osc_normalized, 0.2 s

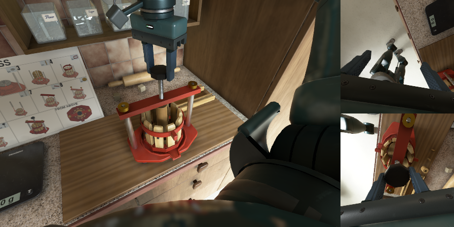R 386 -246 1210, 0 -1 -100, 96 29 0, 51. L 283 280 1244, 0 0 -100, 65 -76 0, 110. Base. Head -38 45. Camera 94 -51 1410, 56 -44 -70, -61 -79 0

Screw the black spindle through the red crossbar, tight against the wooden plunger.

[0.004, -0.004, -0.002, 0.008, 0.003, -0.568, 0.14, 0.000, 0.000, 0.000, 0.000, 0.000, 0.000, -1.00, 0.000, 0.000, 0.000, 0.000, 0.000]
